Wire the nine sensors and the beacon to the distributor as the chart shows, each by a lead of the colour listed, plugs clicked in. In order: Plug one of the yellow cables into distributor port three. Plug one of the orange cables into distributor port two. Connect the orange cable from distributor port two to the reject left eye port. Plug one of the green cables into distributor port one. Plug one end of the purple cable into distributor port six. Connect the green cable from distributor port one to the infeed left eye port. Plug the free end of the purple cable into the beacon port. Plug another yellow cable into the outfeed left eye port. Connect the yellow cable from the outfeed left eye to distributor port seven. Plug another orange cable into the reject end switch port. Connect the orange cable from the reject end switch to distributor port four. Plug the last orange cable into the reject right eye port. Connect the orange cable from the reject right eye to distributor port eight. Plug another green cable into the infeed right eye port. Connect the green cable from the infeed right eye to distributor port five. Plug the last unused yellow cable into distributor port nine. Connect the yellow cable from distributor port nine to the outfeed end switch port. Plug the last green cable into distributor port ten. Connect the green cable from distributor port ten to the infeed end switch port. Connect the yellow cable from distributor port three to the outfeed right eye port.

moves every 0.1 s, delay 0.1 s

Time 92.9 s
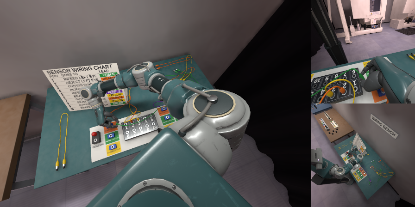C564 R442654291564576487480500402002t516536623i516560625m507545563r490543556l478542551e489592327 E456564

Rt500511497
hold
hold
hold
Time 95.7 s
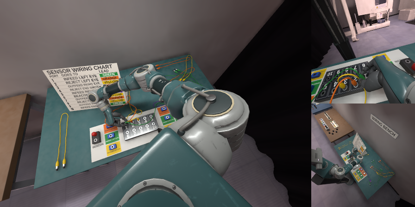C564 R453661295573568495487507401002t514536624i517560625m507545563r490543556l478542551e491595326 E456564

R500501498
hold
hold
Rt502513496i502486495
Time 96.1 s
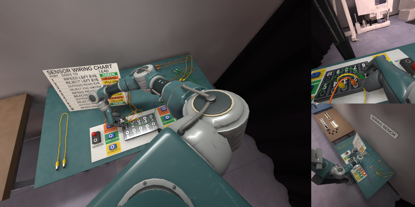C564 R453662295573568495487507401002t515535624i517560625m507545563r490543556l478542551e491595326 E456564

Rt502517494i502482493
R499500499t502520493i502479492
R499501499t503522491i503477490
R498501499t504525490i505475489
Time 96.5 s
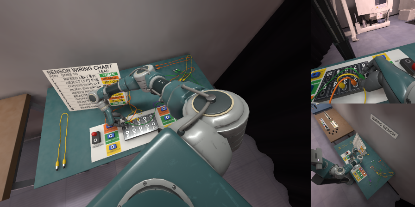C564 R453662295573568495487507401001t515536624i516560625m507545563r490543556l478542551e490595326 E456564

R497501499
R496500499
R495500500t503525489
R495500500
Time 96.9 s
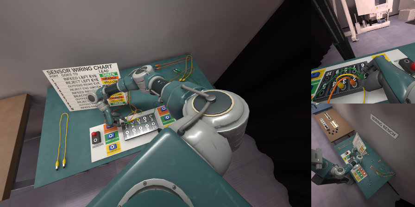C564 R451662295573568495487507401001t515536624i516559625m507545563r490543556l478542551e489595325 E456564

R496500500501500500500
hold
hold
hold
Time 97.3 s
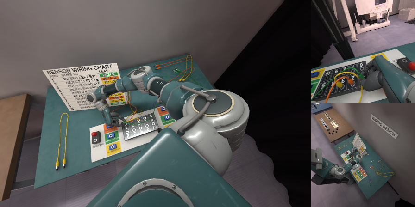C564 R450661296573568496487507401001t515536624i516559625m507545563r490543556l478542551e488595325 E456564

R500498499e499496502
R500496499e499495503
R500494499t503522491i504478490
R501495498t502514496i502485495
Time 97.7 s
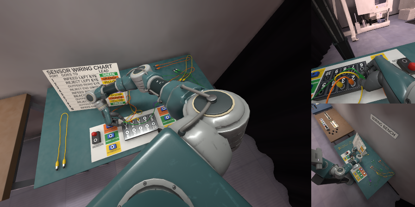C564 R450661296573568496487508401001t515536624i516559625m507545563r490543556l478542551e488594325 E456564

Rt502511497i501488496
hold
R500499498t504512496
hold
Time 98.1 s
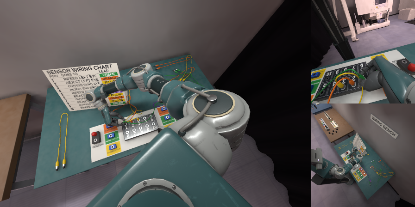C564 R450659296573568496487508401002t514535624i516560625m507545563r490543556l478542551e488593326 E456564

hold
hold
R502500499499501500500
R503500499
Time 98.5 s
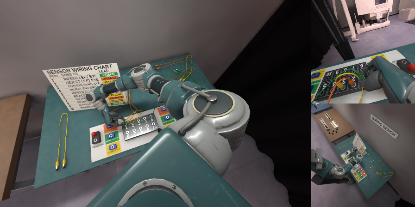C564 R450659295573568496487508401002t515535624i516560625m507545563r490543556l478542551e488593326 E456564

R504500498499501501500
R504500498498502501500
R504501498498502500500
R503501498499502500500
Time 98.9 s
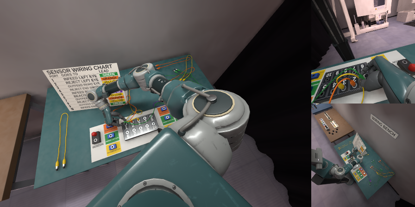C564 R451660295572569493485505401002t515535624i516560625m507545563r490543556l478542551e491594327 E456564

hold
hold
hold
R501500499498502500500
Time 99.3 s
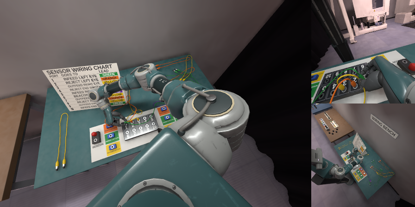C564 R452660295572569491483504402002t515535624i516560625m507545563r490543556l478542551e492594327 E456564

R501500499497503501500
R501501499498502501500
R501501498499501500500
R500502498
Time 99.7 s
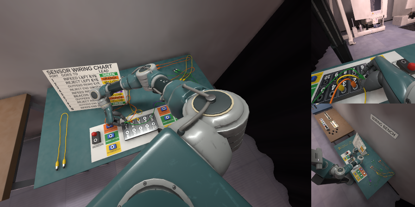C564 R452660295571569487480501402002t515535624i516560625m507545563r490543556l478542551e493595327 E456564

R500503498
hold
R500501498
R500501499
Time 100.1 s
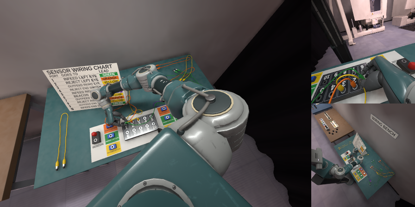C564 R452661295571569486480501402002t515535624i516560625m507545563r490543556l478542551e493596327 E456564

hold
hold
hold
hold
R499500498
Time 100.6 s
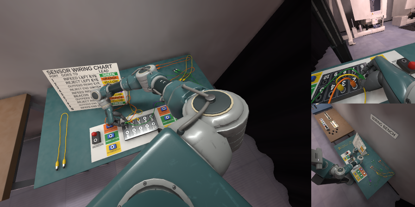C564 R452662295571569486480501402002t515535624i516560625m507545563r490543556l478542551e493596327 E456564

R498500499
R497499499
R496499499
R495499500
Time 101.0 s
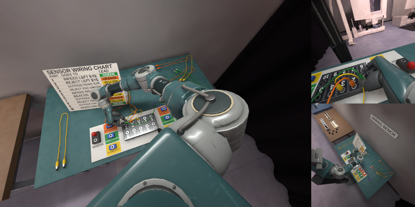C564 R451662295571569486480501402002t515535624i516560625m507545563r490543556l478542551e492596326 E456564

R495499500
R496499499
R498500499
hold
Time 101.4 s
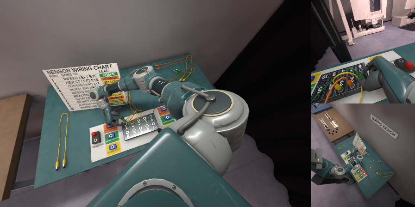C564 R450661295571569486480501402002t515535624i516560625m507545563r490543556l478542551e490596325 E456564

hold
hold
Rt500512496
R500499499
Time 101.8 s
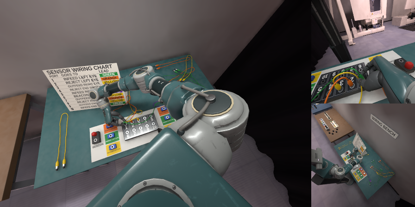C564 R449661295571569486480501402002t516535624i516560625m507545563r490543556l478542551e490596325 E456564

R500496499t501513496i502487496
R499491498t501512496i501488496
R494484495
R488481492t502512497
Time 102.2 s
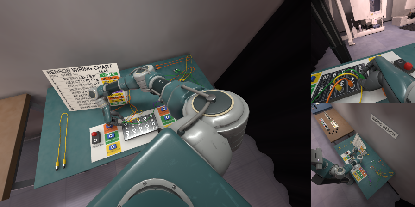C564 R449659295571569486480501402002t514535624i516560625m507545563r490543556l478542551e490595326 E456564

R485483491
R486488492
R491494495
R497498497
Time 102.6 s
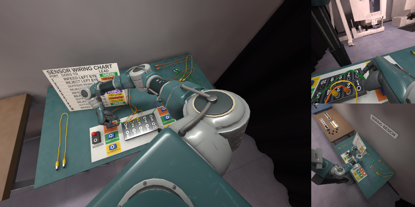C564 R443653292571569486480501402002t514535625i516560625m507545563r490543556l478542551e487593325 E456564

hold
hold
hold
hold
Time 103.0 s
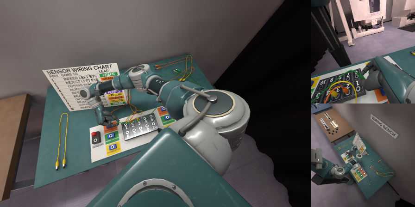C564 R443652292571569486480501402002t514535625i516560625m507545563r490543556l478542551e486593325 E456564

R501500498
hold
hold
Rt503512496
hold
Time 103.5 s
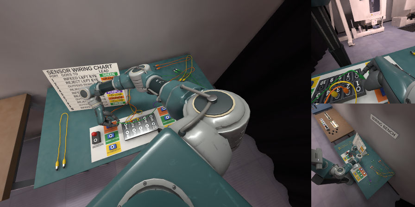C564 R443653292571569486480501402002t514535625i516560625m507545563r490543556l478542551e486593325 E456564

R501500499
R507502500e504497504
R515503502
R518503504
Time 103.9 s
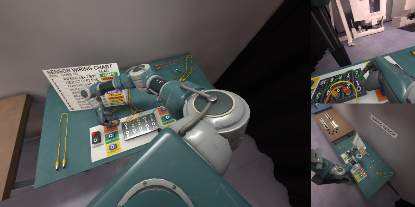C564 R444653292571569486480501402002t515535624i516560625m507545563r490543556l478542551e487592326 E456564

R518504504
R513508502
R508511500
R503511499
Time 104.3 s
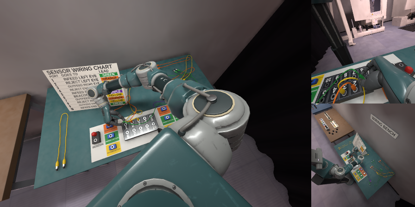C564 R451656294571569486480501402002t515535624i516560625m507545563r490543556l478542551e493593329 E456564

R501509499
hold
hold
R500500499
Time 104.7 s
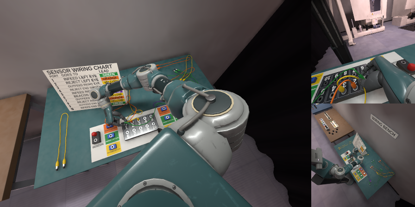C564 R452659295571569486480501402002t515535624i516560625m507545563r490543556l478542551e493595328 E456564

hold
hold
R500500497499502501500
R500501497497503501500
R501503498
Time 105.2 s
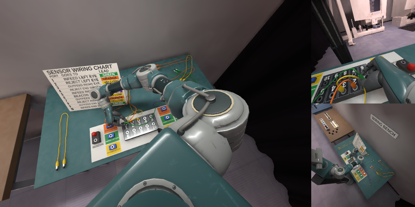C564 R452660294571569485479500402002t515535624i516560625m507545563r490543556l478542551e494595328 E456564

R500503499
R500503498
R500503498
R500502499
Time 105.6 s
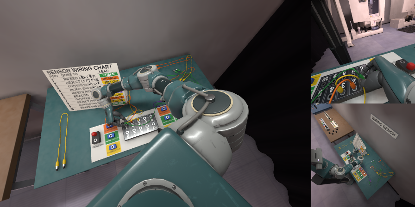C564 R452661294570569482477498403002t515535624i516560625m507545563r490543556l478542551e494596327 E456564

R500501499
hold
Rt501515495i503484495
Rt501518493i503482493
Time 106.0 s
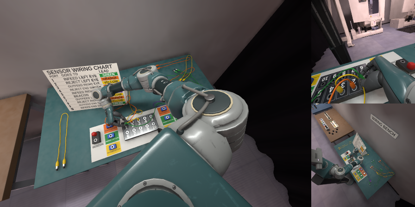C564 R452662294570569482477498403002t515535624i516560625m507545563r490543556l478542551e494597327 E456564

Rt502521492i504479492
Rt502525490i504476489
R500501499t503527489i504473488
R499501498t502520493i501480492
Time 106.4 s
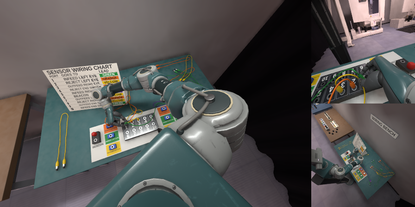C564 R452662294570569482477498403001t515536624i518559626m507545563r490543556l478542551e494597327 E456564

R498501499t503521492i502478491
R497501499t503524490i503476489
R496500500t503527488i503473487
R495500500
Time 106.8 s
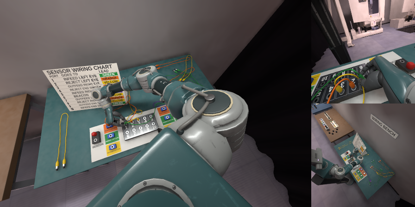C564 R451662294570569482477498403001t515536624i517559626m507545563r490543556l478542551e493597326 E456564

R495501500
R495501500
hold
hold
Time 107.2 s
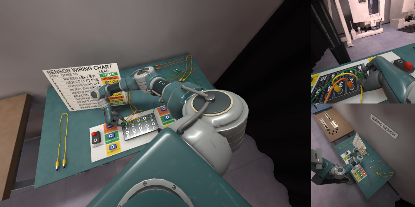C564 R449661295571568482477498403001t514536624i517559625m507545563r490543556l478542551e490597325 E456564

R500501499
hold
hold
R500502499
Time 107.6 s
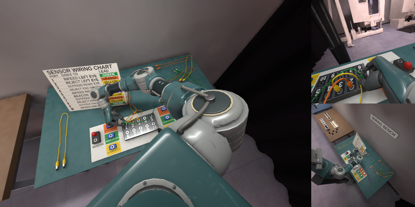C564 R449662295571568482478498403001t514536624i517559625m507545563r490543556l478542551e490597325 E456564

hold
R500502499
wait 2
R500500499
R500497499
